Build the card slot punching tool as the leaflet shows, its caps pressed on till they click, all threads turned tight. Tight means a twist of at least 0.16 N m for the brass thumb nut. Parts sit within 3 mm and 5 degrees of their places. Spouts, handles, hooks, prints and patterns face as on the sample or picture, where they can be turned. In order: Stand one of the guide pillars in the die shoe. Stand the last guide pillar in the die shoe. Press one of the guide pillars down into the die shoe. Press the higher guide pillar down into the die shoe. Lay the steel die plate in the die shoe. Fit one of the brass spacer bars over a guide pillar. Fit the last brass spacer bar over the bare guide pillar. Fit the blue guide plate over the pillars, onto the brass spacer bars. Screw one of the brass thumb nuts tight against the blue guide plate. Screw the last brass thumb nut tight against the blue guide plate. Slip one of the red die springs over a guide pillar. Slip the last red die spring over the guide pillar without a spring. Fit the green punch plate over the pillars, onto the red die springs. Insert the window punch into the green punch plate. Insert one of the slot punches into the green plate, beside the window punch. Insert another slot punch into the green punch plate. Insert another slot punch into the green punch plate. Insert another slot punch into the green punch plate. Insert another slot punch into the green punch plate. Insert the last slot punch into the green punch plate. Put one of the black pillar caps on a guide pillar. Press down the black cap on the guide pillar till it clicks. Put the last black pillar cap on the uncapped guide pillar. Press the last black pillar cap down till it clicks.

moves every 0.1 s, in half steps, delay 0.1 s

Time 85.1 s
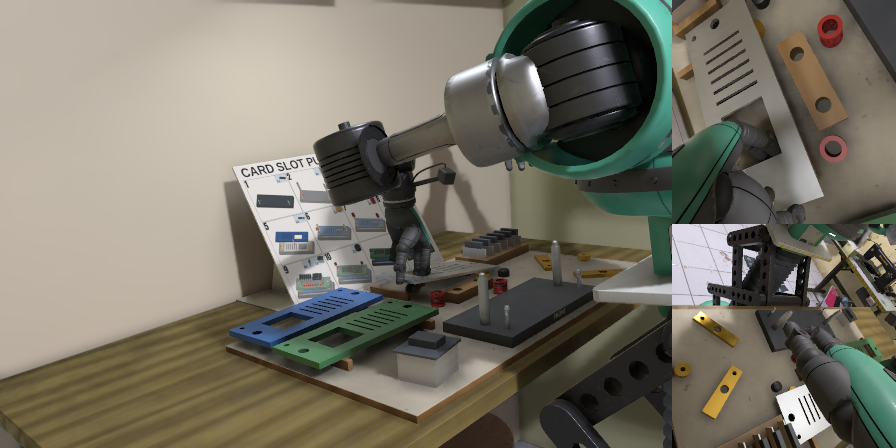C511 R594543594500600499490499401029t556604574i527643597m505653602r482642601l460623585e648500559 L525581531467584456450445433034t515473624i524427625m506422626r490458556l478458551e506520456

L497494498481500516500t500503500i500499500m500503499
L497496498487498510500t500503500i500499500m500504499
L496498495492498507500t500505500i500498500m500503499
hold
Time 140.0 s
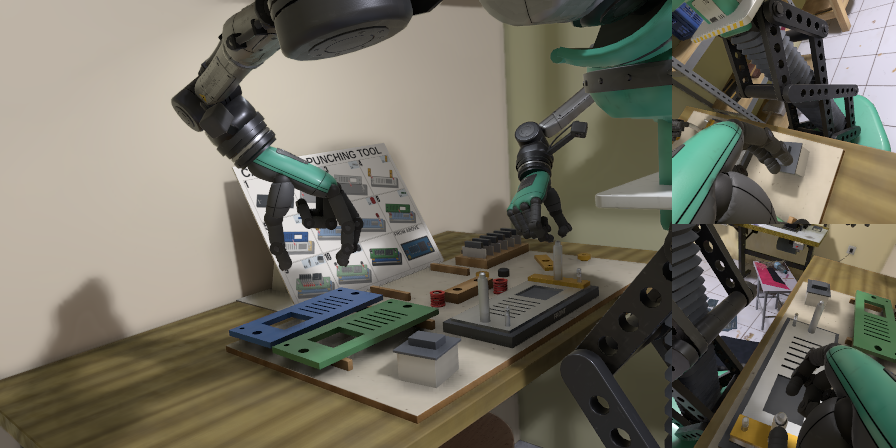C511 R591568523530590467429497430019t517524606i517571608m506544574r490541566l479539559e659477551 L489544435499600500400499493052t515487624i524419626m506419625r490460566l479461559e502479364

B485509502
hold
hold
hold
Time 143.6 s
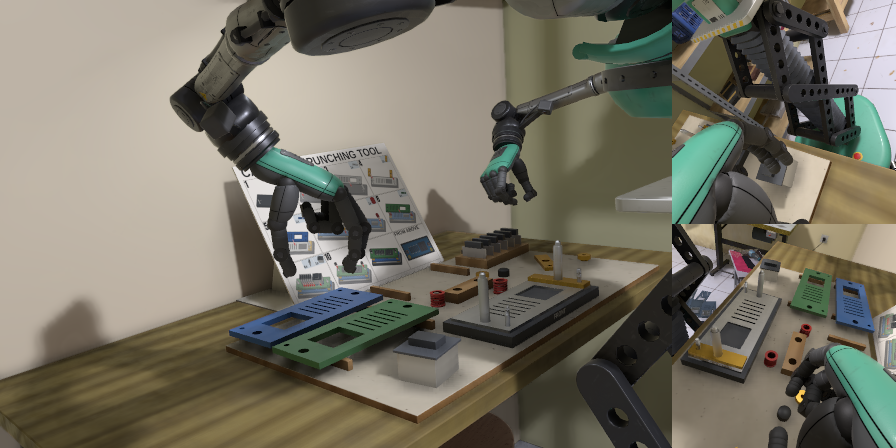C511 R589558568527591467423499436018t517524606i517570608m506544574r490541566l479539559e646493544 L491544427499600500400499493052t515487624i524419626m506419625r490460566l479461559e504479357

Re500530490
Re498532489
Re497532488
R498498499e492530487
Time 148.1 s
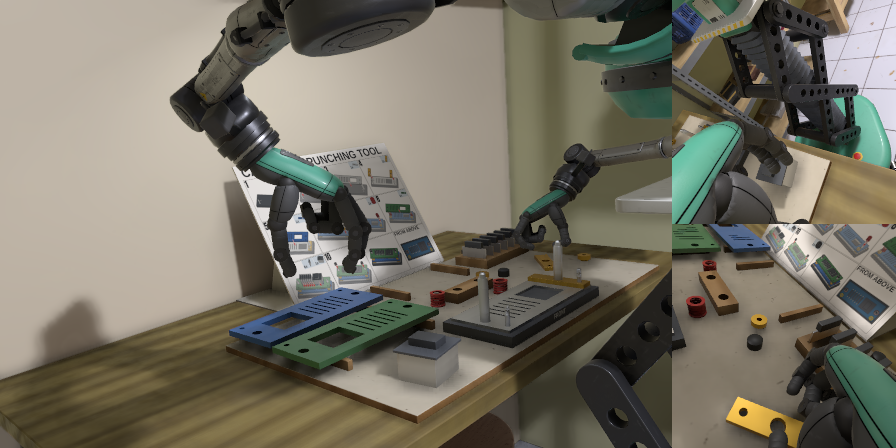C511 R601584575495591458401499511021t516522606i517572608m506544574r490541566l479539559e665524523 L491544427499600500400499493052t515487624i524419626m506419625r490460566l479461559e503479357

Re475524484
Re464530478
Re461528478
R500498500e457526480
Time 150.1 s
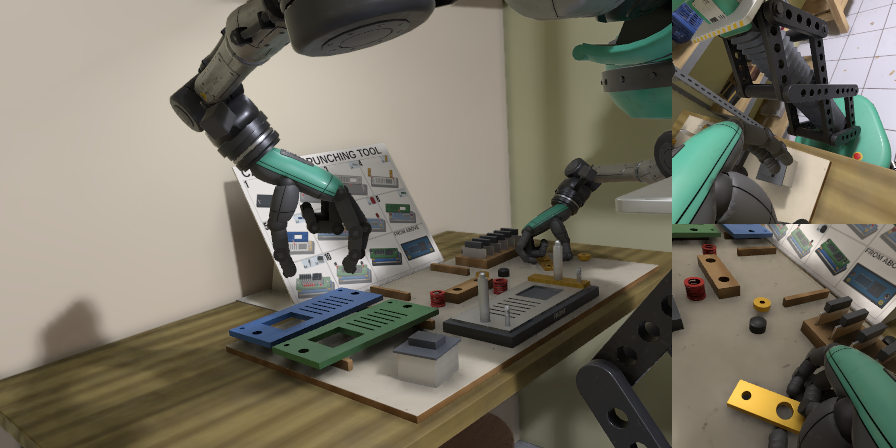C511 R602592574495591458401500511019t517523606i517570608m506544574r490541566l479539559e647533516 L491544427499600500400499493052t515487624i524419626m506419625r490460566l479461559e503479357

Ri500495500
Rt500502500i500495500
Rt500502500
Rt499499499i500498499
Rt500503498i501496497m500500498r500500498l500500498
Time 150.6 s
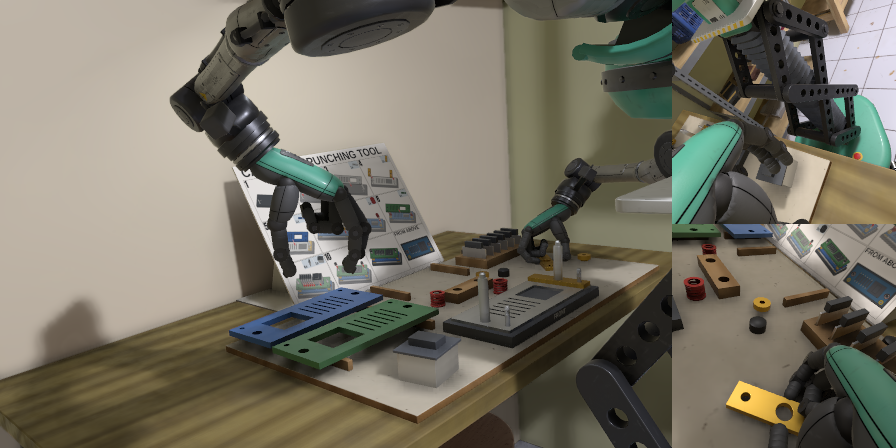C511 R602592574495591458401500511013t518526607i517565608m506544574r490541566l479539559e647533516 L491544427499600500400499493052t515487624i524419626m506419625r490460566l479461559e503479357

Rt500507497i501493496m500500497r500500497l501500497
Rt501508497i502492496m500500497
Rt501509497i502490496m500500497r500500497l501501497
Rm500500497r500500497
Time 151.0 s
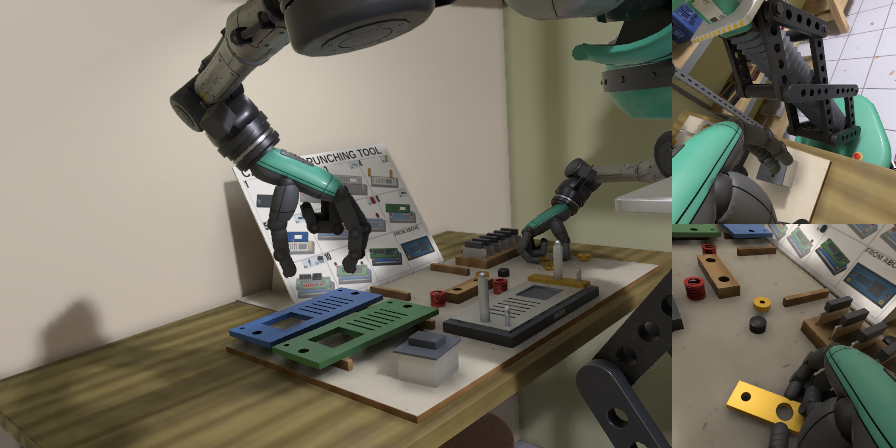C511 R602593574495590458401500511012t518527606i518565607m506544571r490541563l479539557e647533516 L491544427499600500400499493052t515487624i524419626m506419625r490460566l479461559e503479357

Rm500500497l500500498
Rm500500497r500500497l500500498
hold
R501498498m500500497r500501497l500501498
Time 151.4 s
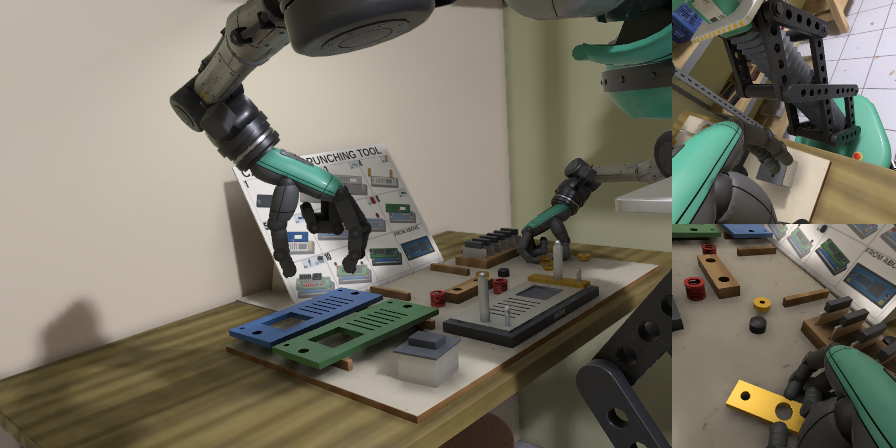C511 R602592574495590458401500511012t518528607i518565608m506544567r490541560l479540554e647533516 L491544427499600500400499493052t515487624i524419626m506419625r490460566l479461559e503479357

R498482496
R493466490500496500500
R478460463500488500500m500501498r499501498l500501499
R462462434500482500500
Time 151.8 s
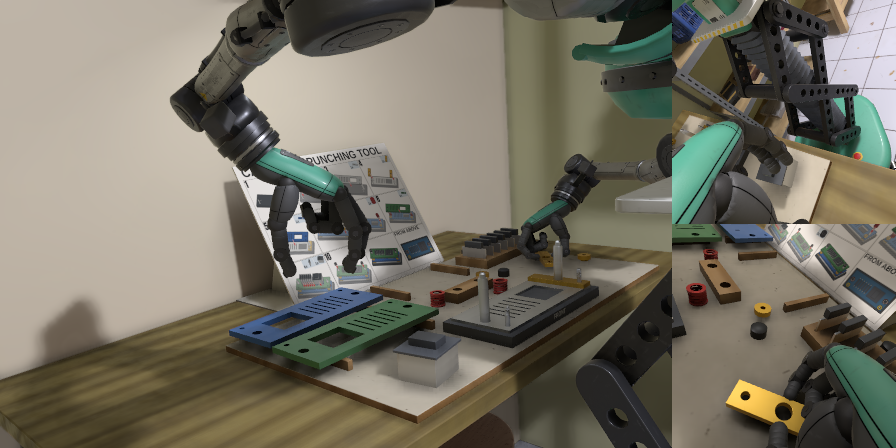C511 R601588572496591458400500509012t518528607i518565608m506544564r490541557l479541552e647535513 L491544427499600500400499493052t515487624i524419626m506419625r490460566l479461559e503479357

R451468416500478500500e488530449
R446472409500476500500
R444476405498474499500
R445476406497474500500e496514465
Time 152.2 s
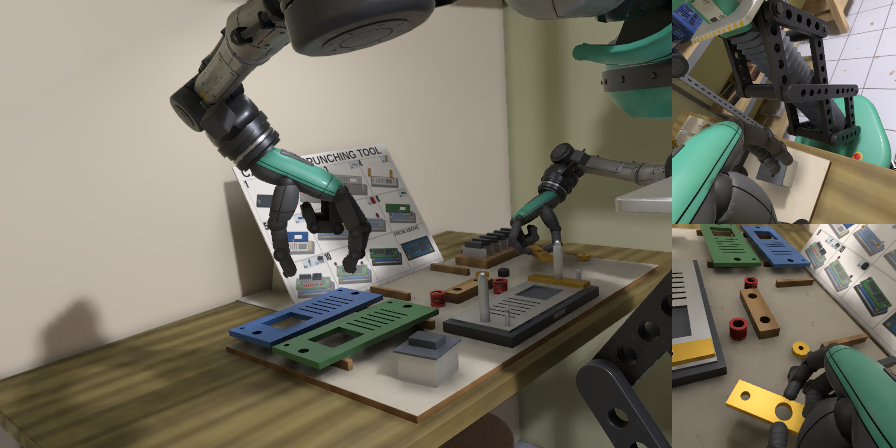C511 R592582557502591459400500495012t518528607i518565608m506545563r490542556l478542551e646540505 L491544427499600500400499492052t515487624i524419626m506419625r490460566l479461559e503479357

R445476406497474500500e514508481
R445476406499474502500e517504488
R446476405499474502500e510502493
R445476404497474500500e501500496
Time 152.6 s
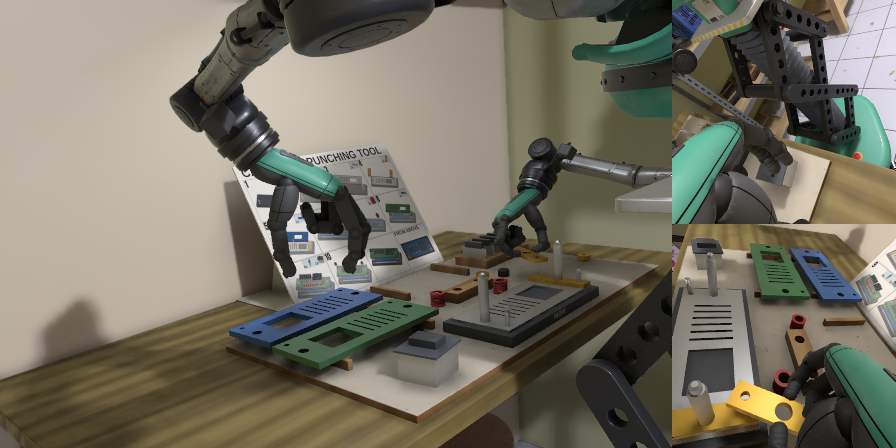C511 R581578537511591460403501475012t518528607i518565608m506545563r490542556l478542551e647542499 L491544427499600500400499493052t515487624i524419626m506419625r490460566l479461559e503479357

R446478405498474499500e490502497
R445476406500474500500e486500505
R445476406499474502500e478500503
R445476406497476500500e467500498
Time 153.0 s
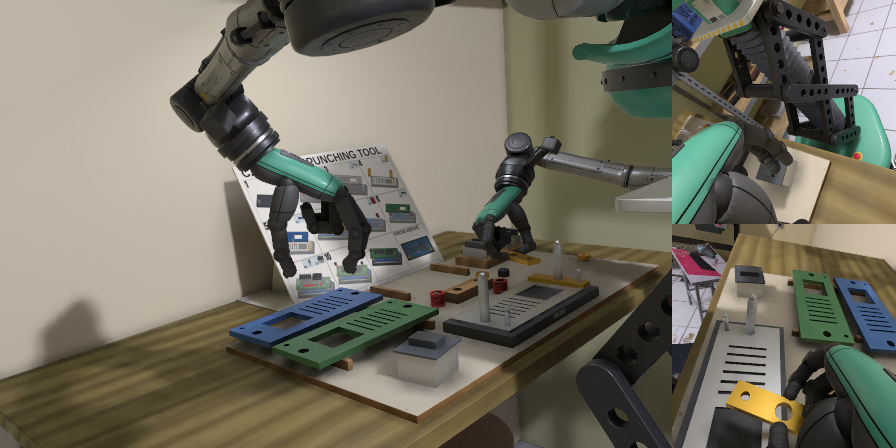C511 R568572514520591463411501455012t518528607i518565608m506545563r490542556l478542551e645542499 L491544427499600500400499493052t515487624i524419626m506419625r490460566l479461559e503479357

R445474406497476500500e464496508
R445476406500474500500e466490519
R447478410500476500500e460488523
R453480420499478502500e459484524
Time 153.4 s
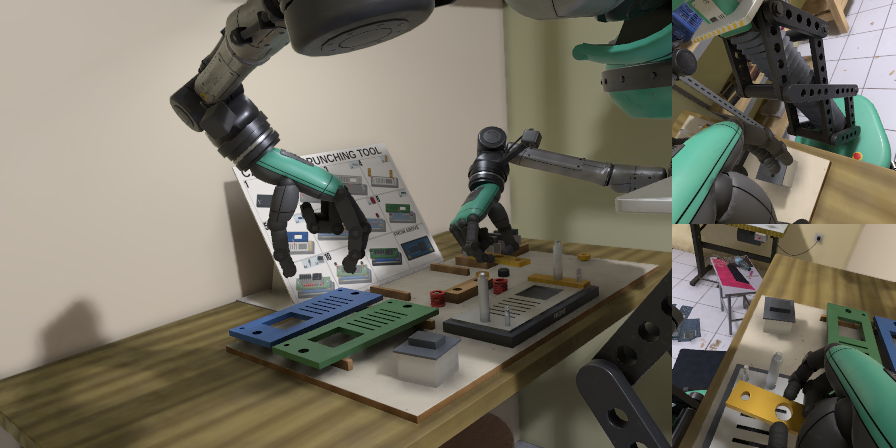C511 R558568497526591466420501440012t518528607i518565608m506545563r490542556l478542551e639541500 L491544427499600500400499493052t515487624i524419626m506419625r490460566l479461559e503479357

R466492442499484502500e471490516
R481506468499492502500
R492508487
R498502496500500500500
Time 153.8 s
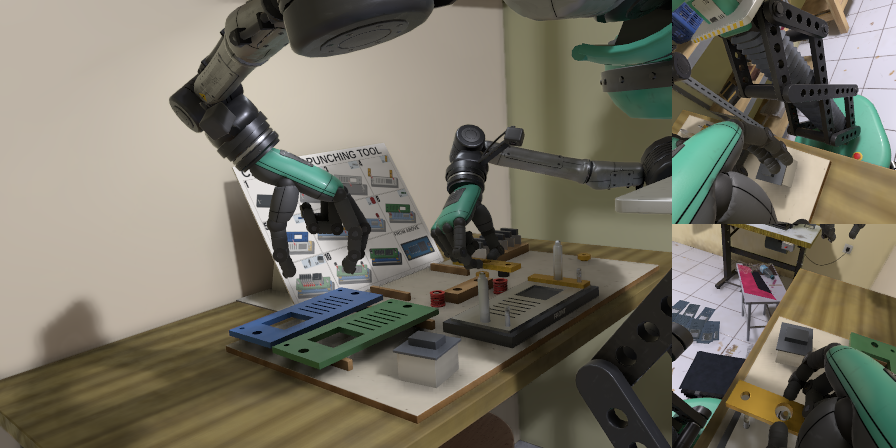C511 R551566484530591470428501431012t518528607i518565608m506545563r490542556l478542551e632539503 L491544427499600500400499493052t515487624i524419626m506419625r490460566l479461559e503479357

R500500500500500500500
hold
hold
R498502503500498500500
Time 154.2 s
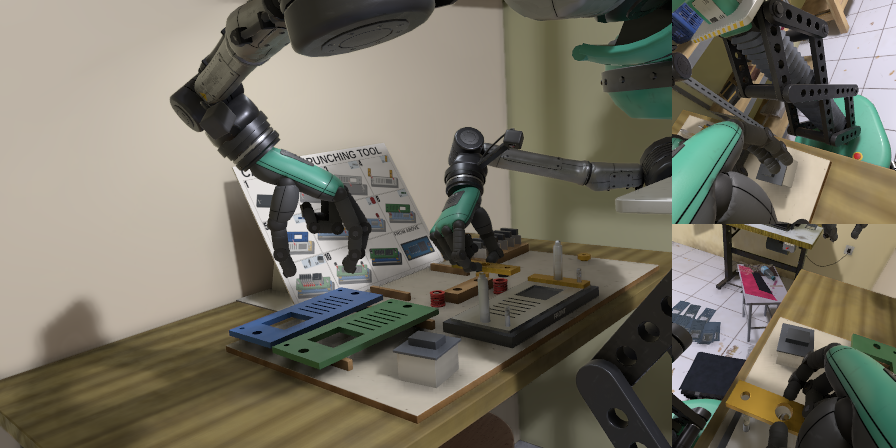C511 R550567483530590470428501431012t518528607i518565608m506545563r490542556l478542551e632539503 L491544427499600500400499493052t515487624i524419626m506419625r490460566l479461559e504479357

R495508504e496492515
R496512502e500490517
R499516502e505494514
R500516500
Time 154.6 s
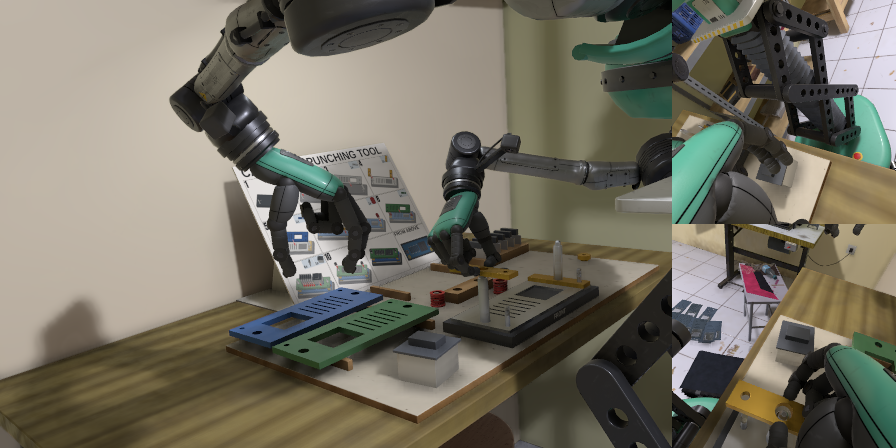C511 R550569484530590470428501430012t518528607i518565608m506545563r490542556l478542551e631538505 L491544427499600500400499493052t515487624i524419626m506419625r490460566l479461559e504479357

R500516500
R501512498
R501510498
R503506500
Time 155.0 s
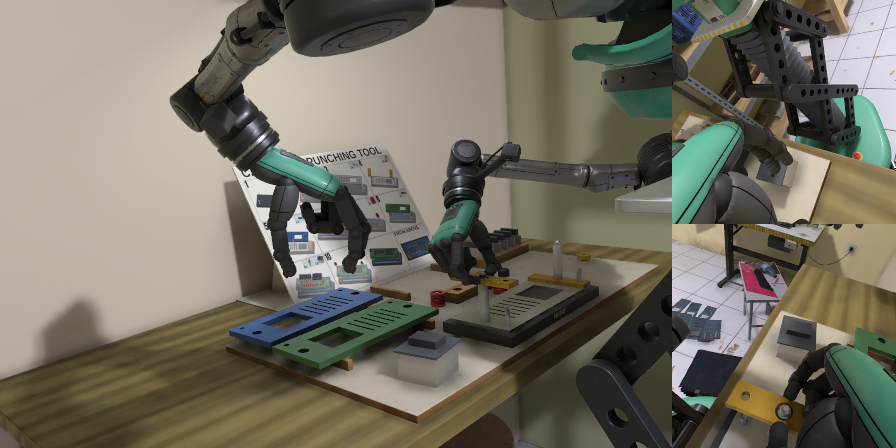C511 R550572484530590470428501430012t518528607i518565608m506545563r490542556l478542551e632538505 L491544427499600500400499493052t515487624i524419626m506419625r490460566l479461559e503479357

R503504500
hold
R501500498
hold
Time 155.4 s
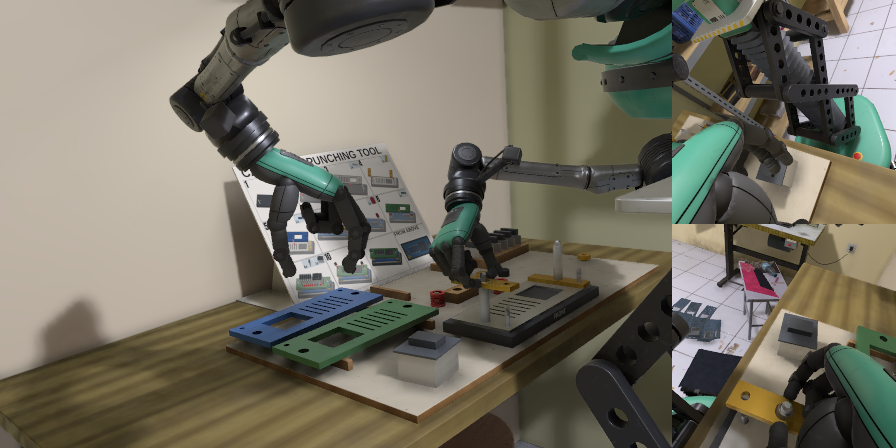C511 R550573484530590470428501430012t518528607i518565608m506545563r490542556l478542551e632538505 L491544427499600500400499493052t515487624i524419626m506419625r490460566l479461559e503479357

hold
R500512500502500501500
R500524500
R500528500
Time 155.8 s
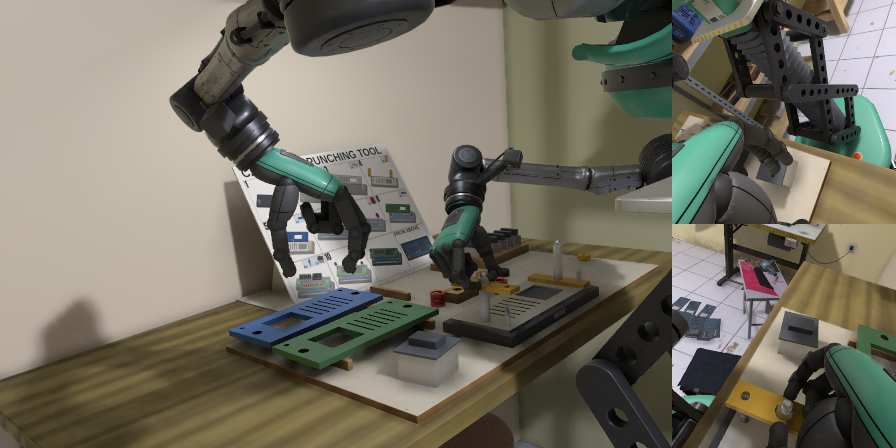C511 R550575484530591470428501430012t518528607i518565608m506545563r490542556l478542551e633539505 L491544427499600500400499492052t515487624i524419626m506419625r490460566l479461559e503479357

R500528500
R500524500502500501500
R502520501
R500524500
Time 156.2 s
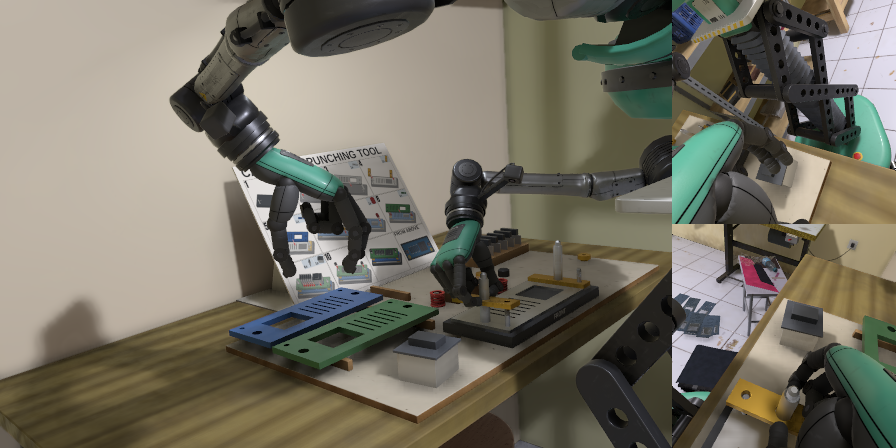C511 R550581484529591471428501430012t518528607i518565608m506545563r490542556l478542551e633539504 L491544427499600500400499493052t515487624i524419626m506419625r490460566l479461559e504479357

R501530498
R501528498
R502520501
R502512501
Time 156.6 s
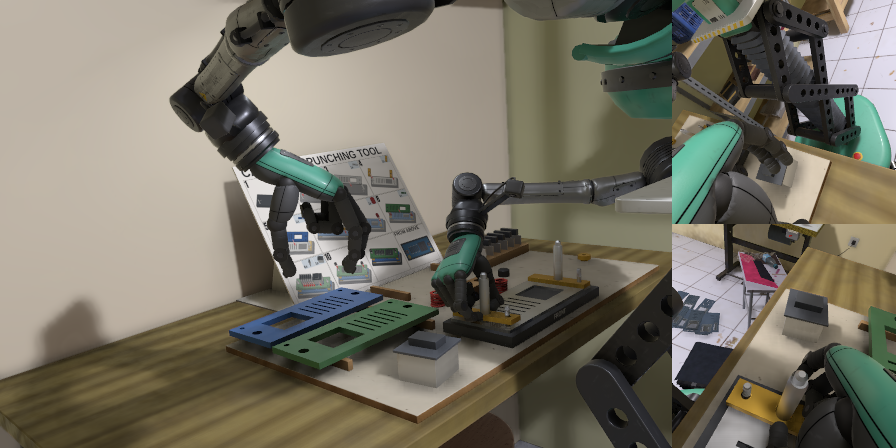C511 R550586484530591471428501430012t518528607i518565608m506545563r490542556l478542551e633539503 L491544427499600500400499493052t515487624i524419626m506419625r490460566l479461559e503479357

hold
hold
R500498500
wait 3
R500500500t500505498i501494498
Rt500501500i500499500
Rt500499500i500501500
Rt500498500i500502500
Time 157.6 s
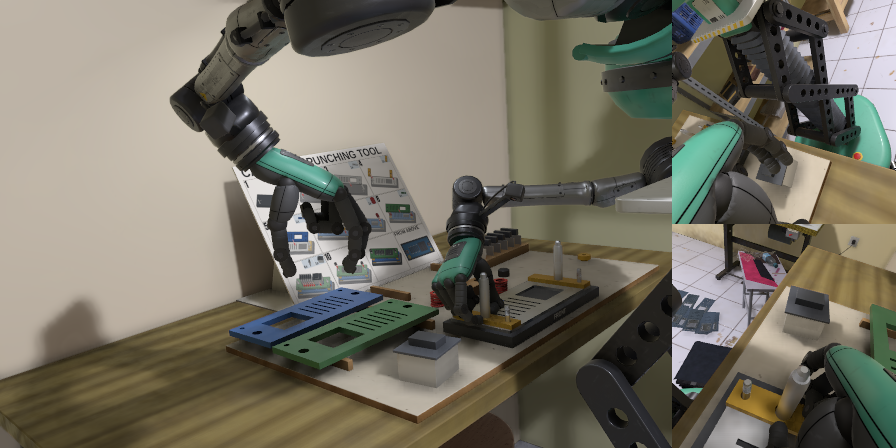C511 R550587484529591471428501430013t519527607i518565608m506545563r490542556l478542551e633539503 L491544427499600500400499493052t515487624i524419626m506419625r490460566l479461559e504479357

Rt500497500i500502500
Rt500497500i500503500
Rt499496500i499504500m500500501r500500501
Rt499498500m500499502r500499502l500499501
Rm500499504
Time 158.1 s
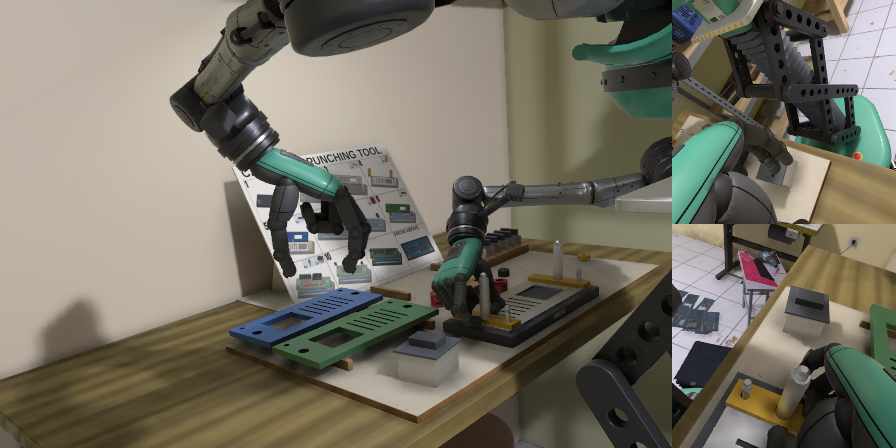C511 R550587484529591471428501430019t518523607i517570608m506545563r490542557l478542551e633540503 L491544427499600500400499493052t515487624i524419626m506419625r490460566l479461559e503479357

Rm500499507r500500502l501497503
R500492500r500499506l501499505
R501476498m500500504
R500452500m500500503
